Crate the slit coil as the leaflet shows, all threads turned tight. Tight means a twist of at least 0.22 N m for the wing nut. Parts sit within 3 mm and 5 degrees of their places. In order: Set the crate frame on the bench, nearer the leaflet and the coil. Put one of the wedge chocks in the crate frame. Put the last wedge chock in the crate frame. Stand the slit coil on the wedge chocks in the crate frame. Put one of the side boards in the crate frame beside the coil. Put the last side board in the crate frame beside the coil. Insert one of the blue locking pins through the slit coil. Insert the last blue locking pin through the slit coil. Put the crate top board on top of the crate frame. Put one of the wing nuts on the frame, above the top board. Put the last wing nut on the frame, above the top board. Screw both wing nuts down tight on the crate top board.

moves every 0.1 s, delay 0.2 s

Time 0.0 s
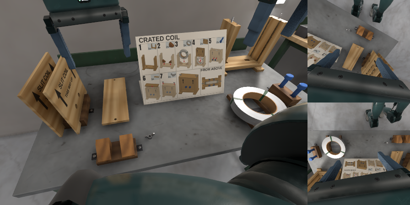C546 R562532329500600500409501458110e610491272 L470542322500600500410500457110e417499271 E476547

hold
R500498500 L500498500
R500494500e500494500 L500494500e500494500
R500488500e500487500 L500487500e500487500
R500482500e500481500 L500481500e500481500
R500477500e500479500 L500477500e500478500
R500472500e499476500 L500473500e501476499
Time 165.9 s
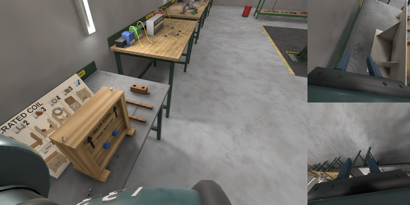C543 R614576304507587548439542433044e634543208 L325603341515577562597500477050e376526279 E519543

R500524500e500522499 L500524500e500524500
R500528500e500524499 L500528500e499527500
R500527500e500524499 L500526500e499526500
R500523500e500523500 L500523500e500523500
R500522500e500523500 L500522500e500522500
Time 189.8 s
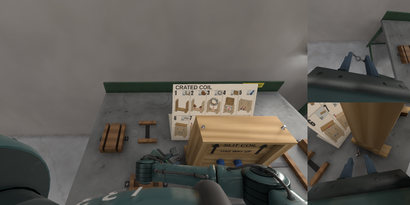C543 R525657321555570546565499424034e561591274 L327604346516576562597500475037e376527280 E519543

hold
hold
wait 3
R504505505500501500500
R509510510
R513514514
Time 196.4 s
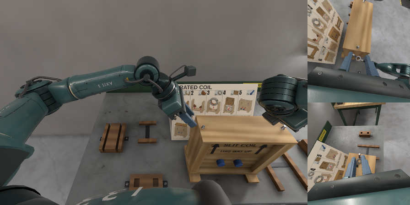C543 R606587323568569523533500405016e617520261 L533587325564576494495496400037e425563323 E519543

hold
L500500500
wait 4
E492500
E468502
E435505
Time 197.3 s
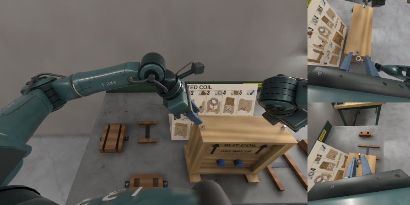C543 R605587323568569524533500406016e617520262 L535585325565576498496500400037e426563323 E519543

E405507
E391508
E398507
E424505
hold
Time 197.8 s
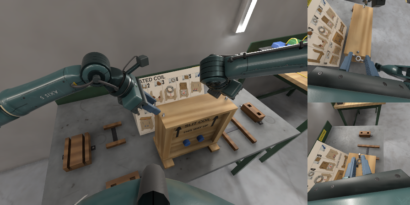C545 R554586360551569551571500429016e591519309 L490585331560576526540500408037e393562282 E493545

hold
hold
hold
hold
hold
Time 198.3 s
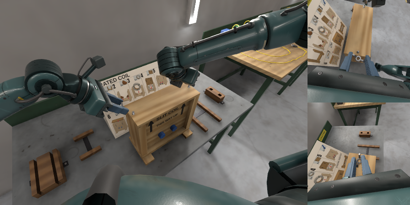C546 R534586366543569558580500441016e578519322 L475584328555576535553500415037e386562266 E485546

hold
R506505505500501500500e501501500 L507506504
R511510510e504502499 L515512509499500501500
R512513511499501501500 L518515511499499501500
R509512509 L515514509
R505509505 L508512505500499500500
R501508501 L503510502
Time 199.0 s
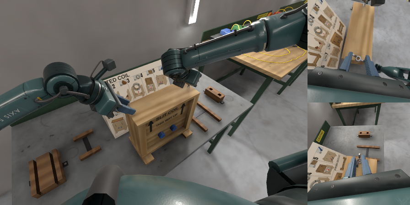C546 R539591370543570556579500439016e580521321 L481590332554577534554500416037e391564270 E485546

R500509500 L500509500
R500508500 L500508500
R500505500 L500505500
L500503500499500500490
L500501501499500500473
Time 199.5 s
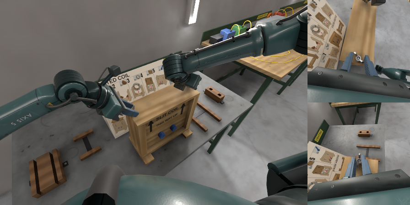C545 R539594371543570557579500439016e580523323 L482594333554577535554500416028e393567271 E485546

hold
hold
R500501501500500500500 L500500501
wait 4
R500501501500500500536 L500500501500500500536
hold
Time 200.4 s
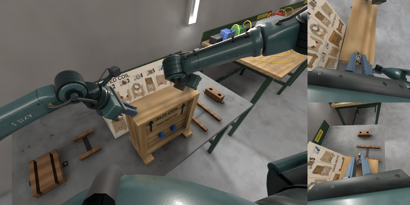C545 R539594371544570557579500439016e580523322 L482595332554577534554500416016e392567270 E485546

hold
hold
hold
hold
hold
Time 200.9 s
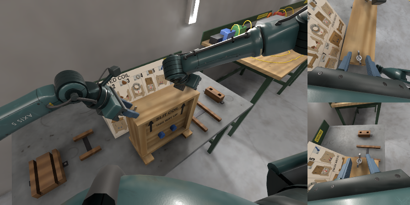C546 R539594371544570557579500439052e580523322 L482594333554577534554500416051e392567270 E485546

hold
R500500500497500502500 L500501500498500503500
R500500500493500505500 L500501500496500506500
R500500500489500508500 L500500500494500510500
R500501499486500511500 L499501500492500513500
R500501499482500513500 L500501500490500517500
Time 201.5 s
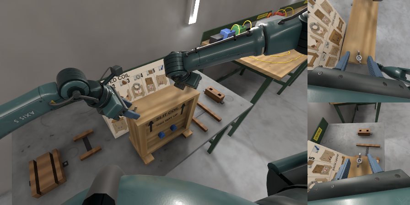C546 R539594371540575552579500439052e583522321 L482595332549581531554499416052e395564274 E485546

R500501499479500515500 L499501500488500519500
R499502499479500517500 L499502500488500520500
R499503499480500516500 L498503500488500519500
R499502498482500514500 L499502499490500517500
R499501498485500511500 L499502499492500514500
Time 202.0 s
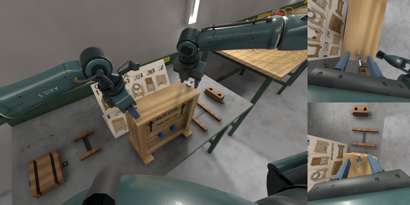C546 R539595370516596522580500439052e590526318 L482595332520597513554500416052e409553287 E485546

R499501499489500508500 L499501500494500510500
R499501500493500506500 L499501500496500507500
R499501499496500503500
hold
L500500500500500500500
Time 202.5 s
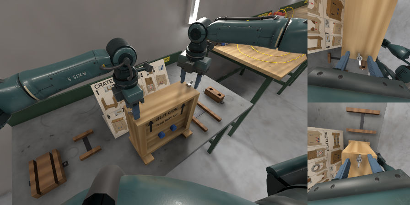C546 R538595370499600500580500439052e591529318 L481596332500600500554500416052e418549292 E485546

hold
hold
hold
L500500498
L497499490
R502500501 L496498484
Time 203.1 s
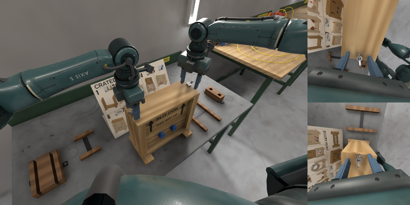C546 R538595370500600500580500439052e591529318 L481596332500600500554500416052e418549292 E485546

R510499503 L508498495499498500500
R518498505e507498496 L522499509499496500500
R521499505500501500500e508497495 L525500511500494500500
R518500502 L519500503500494500500
R516500494500501500500 L514500492500495500500
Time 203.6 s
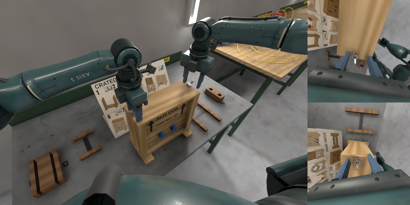C546 R543595371500600500579500439052e594528317 L486595331500600499557499418052e422549293 E485546

R516500487500501500500 L514500485500495500500
R513500484500502500500 L510500483500495500500
R505500483 L503500484500495500500
R492500479 L490500482500495500500
R481500475499501499500 L480500480500494500500
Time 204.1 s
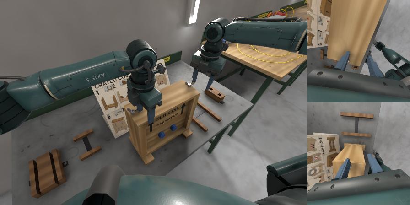C546 R551595366499600500578501437052e601529312 L493595326500600500565500424053e425550294 E485546

R478500481 L479500486500494500500
R481500492500501500500 L483500496500495500500
R483500505e487496509 L485500508499495500500
R482501513500501501500e482495512 L485500515499494500500
R486500516 L489501518500494500500
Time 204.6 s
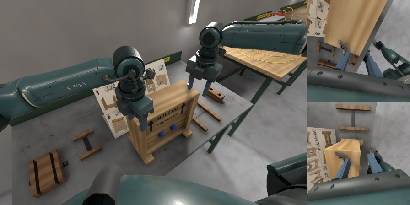C545 R543595359500600500577500436052e599528314 L485595320500600500572500431052e415551291 E485546

R495500517500501500500 L496501518500495500500
R509500521500502500500 L510500522500495500500
R519501524 L519500526501495500500
R521501519 L521500520501495500500
R519501507500502500500 L517500508500495501500
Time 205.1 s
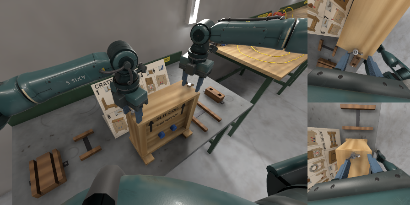C545 R541595368500600499575500434052e594528317 L484596330500600499579499439052e421550293 E485546

R517499493 L517500497500495500500
R517499485 L519500490501495500500
R512500483500501500500 L515500487500495500500
R504500483 L507500485500495500500
R490500480500501500500 L495500480500494500500
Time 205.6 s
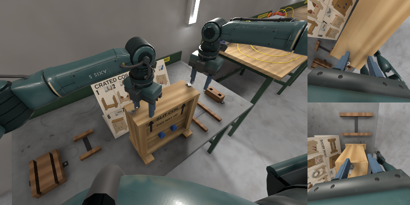C546 R550595367500600500574500432052e601529312 L493596331500600500584500446053e428550295 E485546

R479500477500501500500e500495499 L487500475500494500500
R477500483500501500500 L484500480500495500500
R481499493500501500500 L485500491500495499500
R483500506500501500500 L484500503499494500500
R483501514499501500500 L482501510499494500500
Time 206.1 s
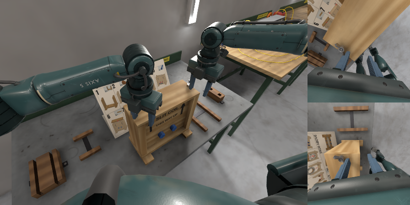C545 R544595358500600500572500431052e600527313 L490595322500600501589500455052e420551292 E485546

R488501517500501500500 L485501514500494500500
R496500517500501500500 L491501516500495500500
R510500521 L502500523500495500500
R520500523500502500500 L510499530500495500500
R522500517 L513499526500495500500
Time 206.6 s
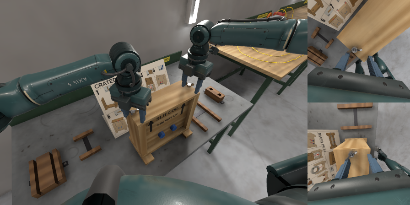C545 R539595365500600499571499429052e594528317 L483596327500600500593500464052e419551292 E485546

R519501505 L514500514500495500500
R517500492501501500500e515498490 L518500502501495500500
R516500485e518496487 L521500497501495500500
R511500488500501500500e512497491 L515500496
Re504499497 L507500497500499500500
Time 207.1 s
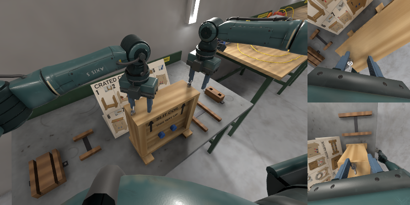C546 R549595368500600500569500428053e599528313 L491596335500600500596500474053e429549295 E485546

hold
hold
hold
hold
R500500494 L502500496500498500500
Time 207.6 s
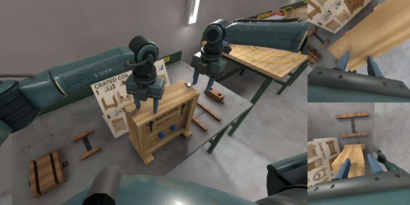C546 R550595366500600500569500427052e600528312 L493596335500600500597500476052e430550295 E485546

R498500487500501500500 L504500490500496500500
R489500480 L502500479500495500500
R479499477500501500500 L496500471500494500500
R476499484500501500500 L491500476499494500500
R480500495500501500500 L489500487499495500500
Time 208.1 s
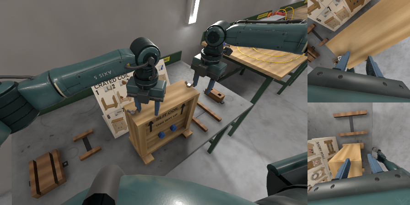C546 R547596361500600500568500426052e601528311 L494596329500600500598500481053e426551294 E485546

R484501508 L484500498500495500500e486506495
R485501516499501501500 L480501504500494500500e486505495
R489500518500502500500 L481501508500494500500
R497500517 L487501513500495500500
R511500519500501500500 L494500524500495500500
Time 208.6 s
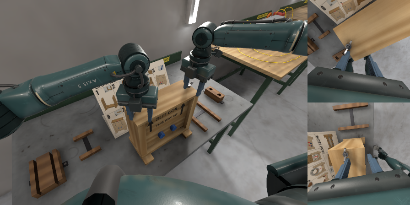C545 R538596362500600499566500425052e594528317 L487596325500600500600500491052e419553292 E485546

R523500522 L501499532500494501500
R524501516500502500500 L505500528500494501500
R519501504 L509501517500495500500
R516500490501501500500 L516500508501495500500
R515499483501501500500e519496486 L521499503501495500500
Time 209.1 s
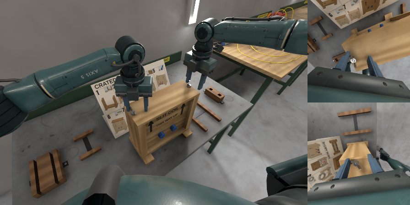C546 R545596370500600499564499423052e595529316 L485596337500600499600500501053e425551294 E485546

R510500481500502500500 L520499498501495500500
R501500483 L514499492500495499500
R487500481 L508500481500495499500
R476500480500501500500 L504500472500495500500
R475500486 L499501475500495500500
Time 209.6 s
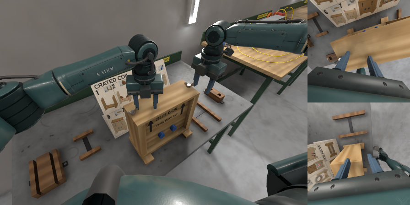C546 R549596362500600500562500422052e602528311 L494596336500600500599500511052e430551295 E485546

R480500496499501500500 L493501484499494500500
R484500509 L485500493499494500500
R485500517500501500500 L480500497499495500500
R491501518 L480500502500495500500
R497500516500501500500 L484500507500495500500
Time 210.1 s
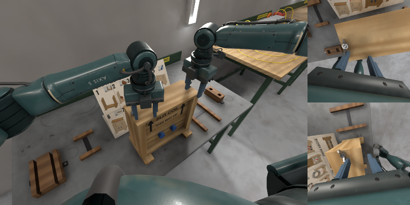C546 R539596360500600499561499420052e595528316 L491596327500600500598500521052e423553293 E485546

R508500515 L489500514
R513500514 L493500518500499501500
R507501513e497497501 L491500511
R497501511 L489500501
R493500506501500500500 L492500497
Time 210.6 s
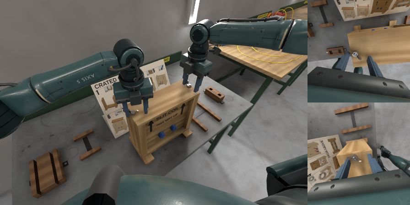C545 R540596368500600499560499420052e592528318 L484596332500600499597500526052e421552292 E485546

L497500498
hold
R501500500500500500473 L501500500500500500473
hold
hold
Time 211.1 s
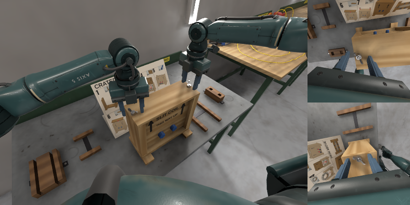C546 R539596370500600500560500420048e590528318 L481596332500600500597500526047e419553291 E485546

hold
hold
hold
R500500500500504500500 L501500500500504500500
R500500500500522500500 L500500500500522500500
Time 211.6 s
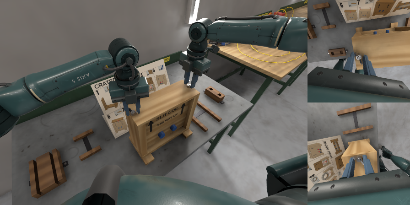C546 R539596370500600500560500420025e591528318 L481596332500600500597500526026e419553292 E485546

R501500500500542500500 L500500500500541500500
R501500500500552500500e499496500 L501500500500552500500
R501500500500553500500 L501500500500553499497
R500500500500548500500 L500500500500548499509
R500500500500541500497 L500500500500541500500
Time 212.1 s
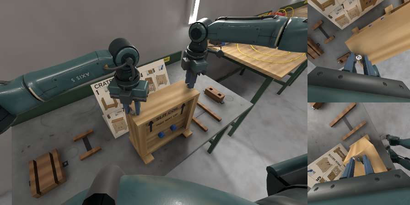C546 R539596370500600499503499400025e590527318 L481596331499600500594500467026e418550292 E485546

R500500501500530500509 L500500500500531500500
R500500501501521500500e499496500 L500500500500521500500
R500500501501512500500 L500500500500511500500
hold
hold
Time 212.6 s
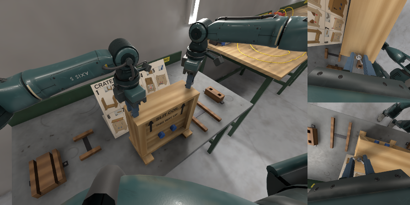C546 R539596370500600500449500414026e590526318 L481596332500600500561500421026e418549292 E485546

hold
hold
R499500501500507500500 L500500500500507500500
R499500501500512500500 L500500500500511500500
L500500500500509500500
R499500501500505500500
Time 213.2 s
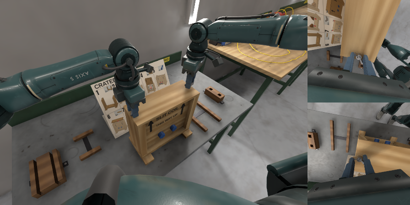C546 R539596370500600499442499419026e590526318 L481596332500600500554500416026e418549292 E485546

hold
hold
R499500501501496500524 L500500500500496500524
R499500501501491500500 L500500500500492500500
R500500501500493500500 L500500501500494500500
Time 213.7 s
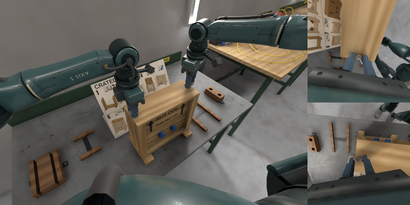C546 R539596370500600499442500419028e590526318 L481596331500600500555500416031e418549292 E485546

hold
L500500500
hold
hold
hold
R500491500 L500491500
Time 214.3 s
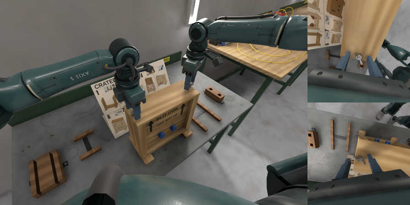C546 R539596370500600499447500415050e590526318 L481596332500600500559500419050e418549292 E485546

R500480500 L500481500
R500471500 L500471500
R501467497e502485495 L501467497e501479501
R504465487 L504465487e497473501
R507466476 L506466476e495470498
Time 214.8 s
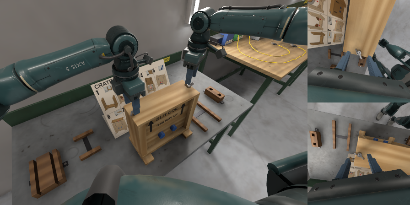C546 R539583369500600500447500415050e591522317 L482583330500600500559500419050e418543292 E485546

R509470469 L508470469e495470497
R509475469 L508475469e496477497
R507481475 L507481475e497480497
R505488482 L505488482e499482497
R503494491 L502494491e500488498
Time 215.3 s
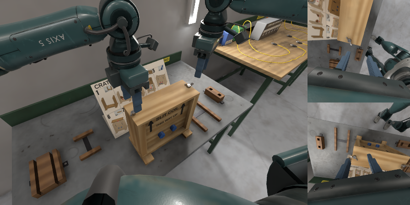C545 R543570355500600500447500415050e601517309 L486570316500600500559500419050e416529291 E485546

Le499496499
hold
hold
hold
hold
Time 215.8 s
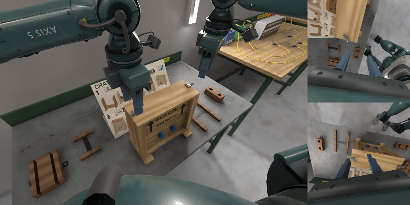C546 R544569353500600499447499415050e602517308 L486569315500600500559500419050e416526291 E485546

hold
hold
hold
hold
hold
